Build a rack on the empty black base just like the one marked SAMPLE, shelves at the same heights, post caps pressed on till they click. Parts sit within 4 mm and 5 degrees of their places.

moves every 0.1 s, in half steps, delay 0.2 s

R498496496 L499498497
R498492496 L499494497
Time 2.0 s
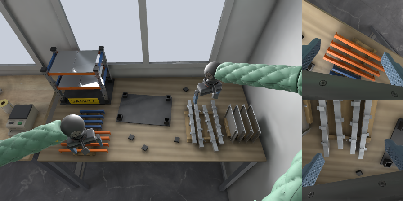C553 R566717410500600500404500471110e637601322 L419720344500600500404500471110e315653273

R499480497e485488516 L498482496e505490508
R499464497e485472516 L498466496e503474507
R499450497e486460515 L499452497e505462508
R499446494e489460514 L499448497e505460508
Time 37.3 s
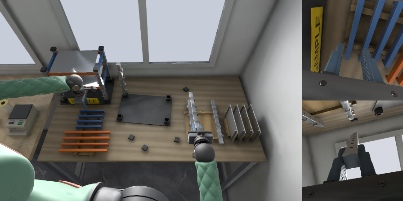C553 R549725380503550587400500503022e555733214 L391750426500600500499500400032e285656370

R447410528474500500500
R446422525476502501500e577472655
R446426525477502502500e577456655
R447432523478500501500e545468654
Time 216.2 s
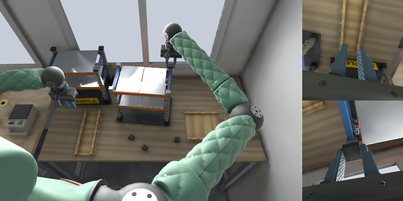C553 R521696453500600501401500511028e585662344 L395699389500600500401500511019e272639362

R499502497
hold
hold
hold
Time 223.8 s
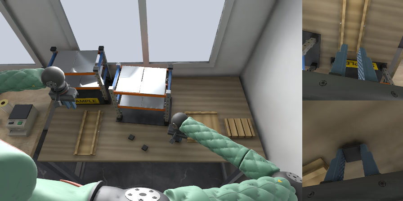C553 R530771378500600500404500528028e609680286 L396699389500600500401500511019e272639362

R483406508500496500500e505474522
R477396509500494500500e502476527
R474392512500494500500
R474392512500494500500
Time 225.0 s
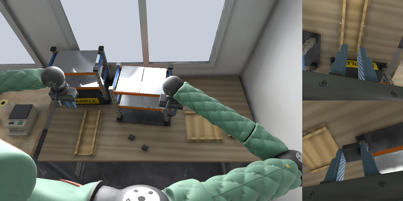C553 R517707387500600501402500517028e610664302 L396699389500600500401500511019e272639362

R500412549500494500500e476488561
R505426563500494500500e473490561
R508448566e472492560
R503466563500498500500e477482554
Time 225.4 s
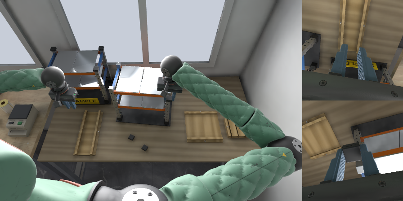C553 R516689397500600500401500513028e607660313 L395699389500600500401500511019e272639362

R497486543e482480543
R491496522e488482530
hold
R497498498
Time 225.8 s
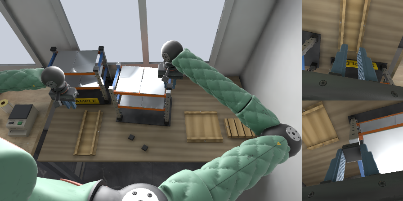C553 R516685408500600500401500512028e604656320 L396699389500600500401500511019e272639362

hold
hold
hold
hold
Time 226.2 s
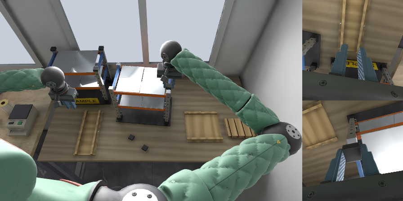C553 R516685407500600500401500512028e604655321 L395699389500600500401500511019e272639362

R500508500500498500500
R500518500
R499528497
R499532497
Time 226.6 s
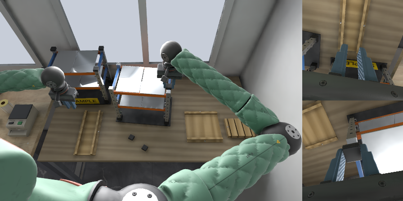C553 R516688408500600500401500511028e604656320 L395699389500600500401500511019e272639362

R499528497
R499522497
R499516497
R499512497
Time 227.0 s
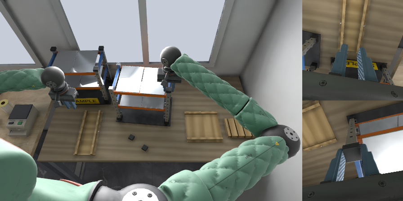C553 R516694408500600500401500511028e604659319 L396699389500600500401500511019e272639362

R499508497
R499506497
R499504497
hold
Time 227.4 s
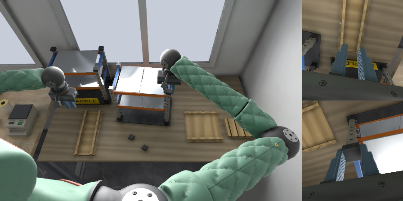C553 R516696408500600500401500511028e604659319 L395699389500600500401500511019e272639362

hold
R498508499
R498512499
R499516497
R499520497
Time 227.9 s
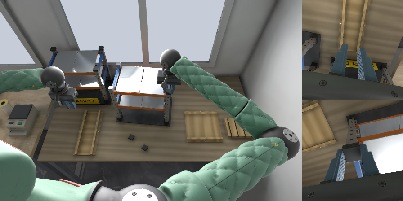C553 R516696408500600500401500511028e604660319 L395699389500600500401500511019e272639362

hold
hold
hold
R501510498
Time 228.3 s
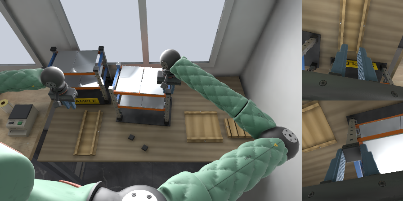C553 R516696408500600500401500511028e604660319 L395699389500600500401500511019e272639362

R502502497500500500517
R500500496
hold
R500498496
R500492496
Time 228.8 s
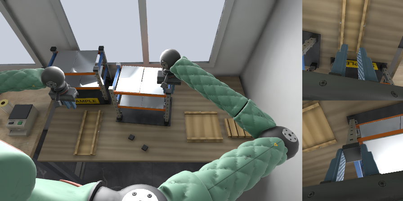C553 R516697408500600500401500511045e604660319 L396699389500600500401500511019e272639362

R498484496
R497476493
R496480483
R497492467
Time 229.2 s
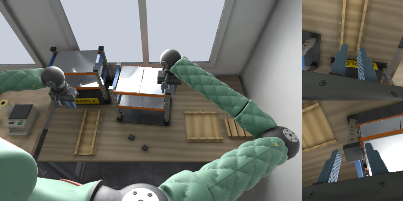C553 R516695408500600500401500511045e604659319 L396699389500600500401500511019e272639362

R491518447500504500500
R483542430500510500500
R470560427500514500500
R457566433500516500505e495530490
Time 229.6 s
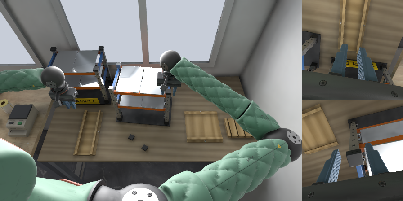C553 R514697400500600500401500513045e607660313 L395699389500600500401500511019e272639362

R445572444500516500500
R437576451500518500500
R438580456499518502500
R446584459500516500500
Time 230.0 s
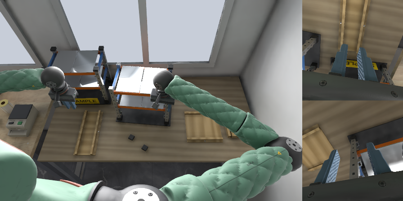C553 R505712387500600500403500525050e605668312 L396699388500600500401500511019e272639362

R451588457500516500500
R457592456500518500500
R460596455500518500500
R463594458502516501500e475550491
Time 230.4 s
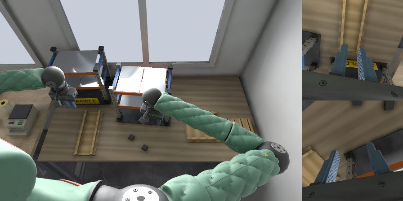C553 R494730378501600500407501537050e600680311 L395699389500600500401500511019e272639362

R465594459502516501500
R470588462500516500500
R474576467500514500500
R478558474500510500500
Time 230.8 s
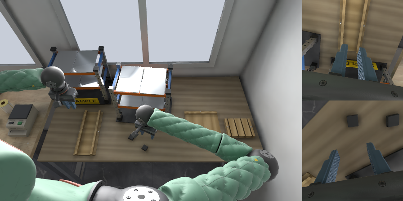C553 R486751370500600500412500548050e595691307 L395699389500600500401500511019e272639362

R489530484500506500500
hold
hold
hold
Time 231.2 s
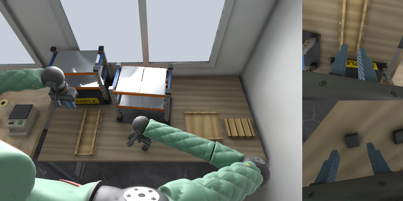C553 R482762365501600500416501554050e592696305 L395699389500600500401500511019e272639362

hold
hold
R501498498
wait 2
R501518498
R501536498502502501500
R501544498
